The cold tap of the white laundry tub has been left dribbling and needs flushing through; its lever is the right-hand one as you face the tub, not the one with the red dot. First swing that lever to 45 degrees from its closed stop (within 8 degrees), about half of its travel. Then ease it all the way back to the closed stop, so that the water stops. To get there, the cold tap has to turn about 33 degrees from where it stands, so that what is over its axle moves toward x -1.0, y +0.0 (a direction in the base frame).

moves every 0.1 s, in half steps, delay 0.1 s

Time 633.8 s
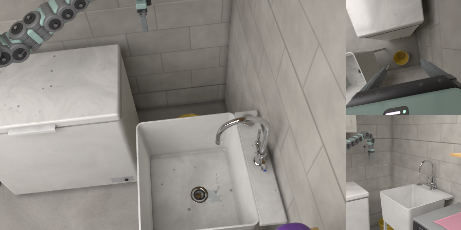C554 R446785597500600500492500600110e398713571

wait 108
R510502485503500498500
R519506468504502495500e485496497
R526512448506504494500e485496481
R537512432508504491500e492504466
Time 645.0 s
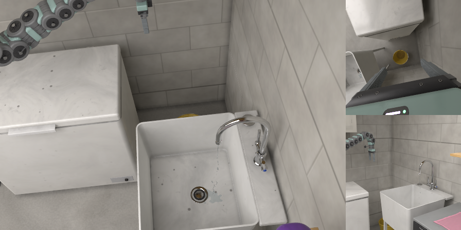C554 R448787592502600502493498600110e396713569

R541514419510504490500e492516454
R542514416509504488500e494528453
R538512414508504486500e495550455
R535512413508504486500e497566451
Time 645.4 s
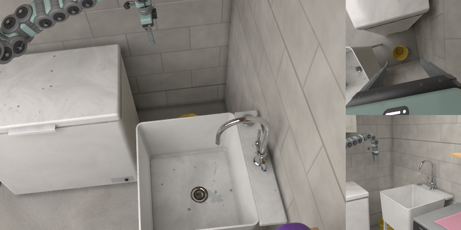C554 R457790575509599510496490599110e395718558

R533512409506504487500
R533510409505504485500
R527508415505504485500
R521510424503504489500
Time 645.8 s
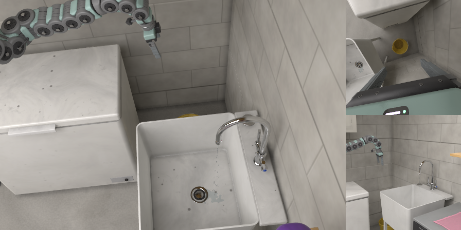C554 R463792555520597515497485599110e394726546

R516508435504502491500
R515504441504502491500
R511502450502502492500
R510502465500502493500e509598428
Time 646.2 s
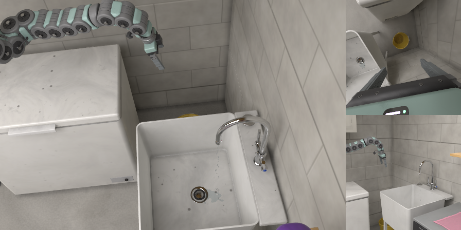C554 R467793541527595518498482598110e394731537

R506506466e511586422
R503510468501498497500e507560427
R504508467502500496500e503536441
R508502454504502491500e498534425
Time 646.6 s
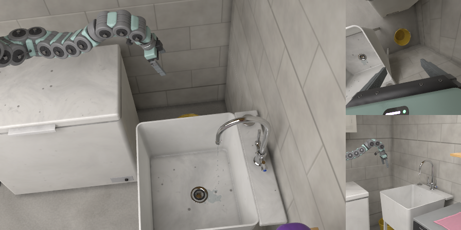C554 R468794534530594517498483599110e395745523

R509504423503502489500e493544391
R507506404504500486500e491544372
R508508401503500485500e484544371
R505506400503502485500e480542373
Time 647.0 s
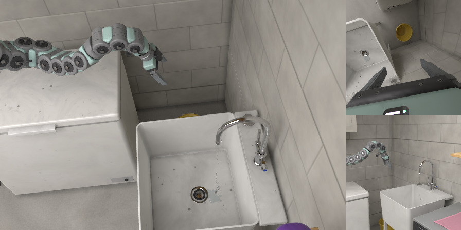C554 R470794517539590518497482598110e392754498

R501506401503502485500e478544377
R495506399501500486500e473544384
R492506398500500484500
R492502398500500484500
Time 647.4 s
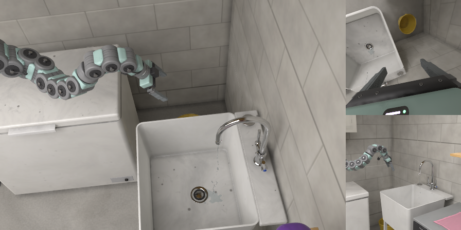C554 R469795496549585517496483598110e386762475

R486508400498500485500
R483506402498500485500
R481506403497500483500e447532424
R479504404496500484500
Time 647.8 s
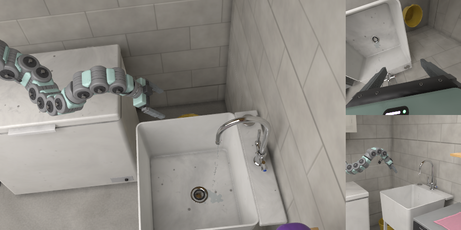C554 R466797475558580515495485599110e375767458

R470508404496498484500
R469510405496498484500
R467508406494498485500
R464510410494496485500
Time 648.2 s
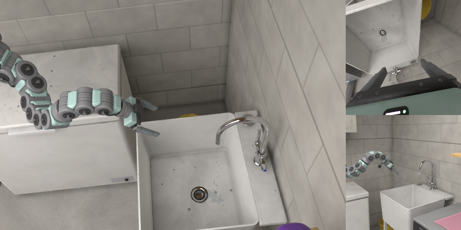C554 R459798454567573513492490599110e361773445

R458514411494496485500
R460514426493496488500
R470510448495496491500
R485504470497498495500
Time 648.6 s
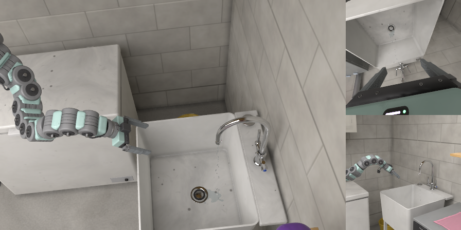C554 R451801437573567512488495599110e349778437

R495502487498500497500
hold
hold
hold
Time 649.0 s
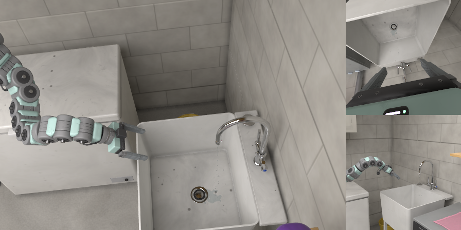C554 R450801434575566511488497599110e347779436

hold
hold
hold
hold
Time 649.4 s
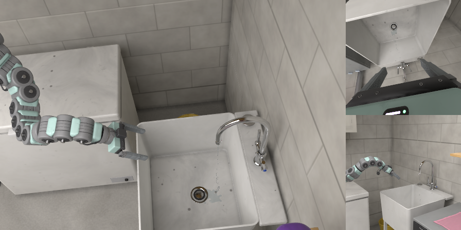C554 R450801434575566511488497599110e347779437

hold
hold
hold
hold
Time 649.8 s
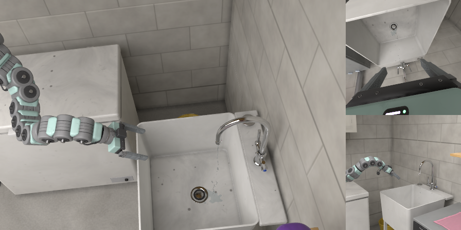C554 R450801434575566511488497599110e347779437

hold
hold
hold
hold
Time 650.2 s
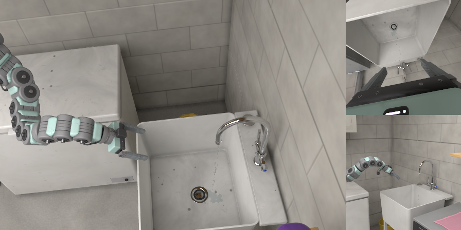C554 R450802434575566511488497599110e347779437

hold
hold
hold
hold
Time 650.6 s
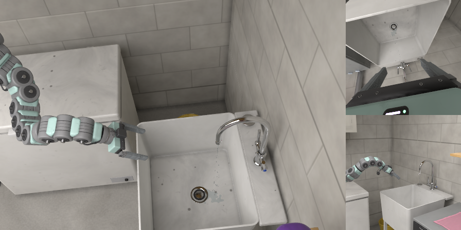C554 R450801434575566511488497599110e347779437

hold
hold
hold
hold
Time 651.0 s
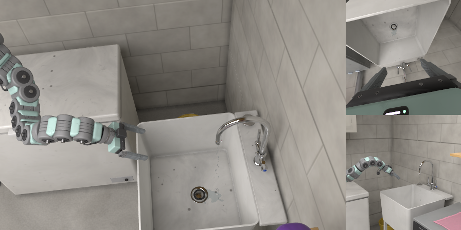C554 R450802434575566511488497599110e347779437

hold
hold
hold
hold
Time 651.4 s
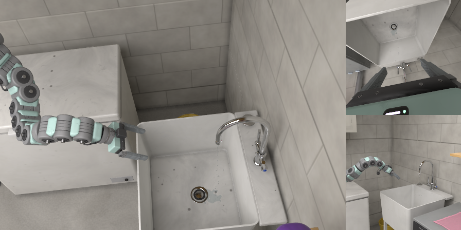C554 R450801434575566511488497599110e347779437

hold
hold
hold
hold
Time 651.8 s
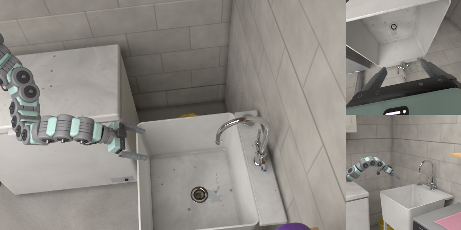C554 R450802434575566511488497599110e347779437

hold
hold
hold
hold
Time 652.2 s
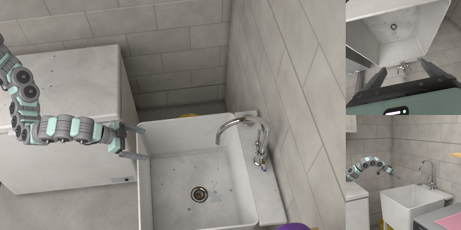C554 R450802434575566511488497599110e347779437

hold
hold
hold
hold
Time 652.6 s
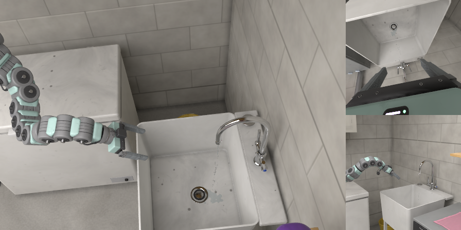C554 R450801434575566511488497599110e347779437

hold
hold
hold
hold
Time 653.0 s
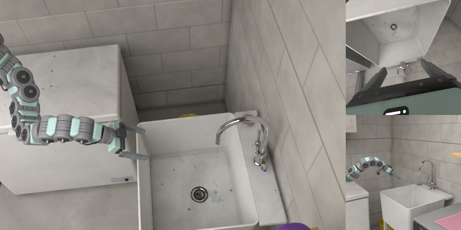C554 R450802434575566511488497599110e347779437

hold
hold
hold
hold
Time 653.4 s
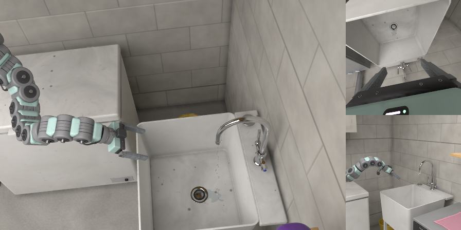C554 R450801434575566511488497599110e347779437

hold
hold
hold
hold
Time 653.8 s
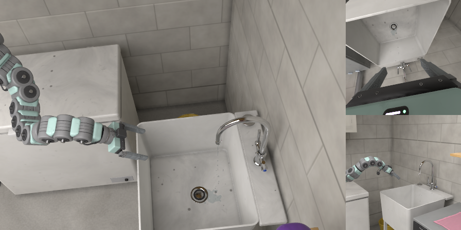C554 R450802434575566511488497599110e347779437

hold
hold
hold
hold
